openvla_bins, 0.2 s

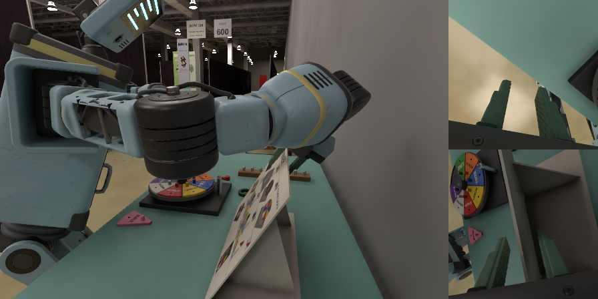R 139 35 581, -35 63 69, 84 53 -6, 36. L -252 -44 1173, 0 97 26, 22 25 -94, 32. Base. Camera 433, 0 -96 -27

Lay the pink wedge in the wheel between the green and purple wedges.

133 119 117 128 128 128 83 128 128 128 128 128 128 73 128 128 128
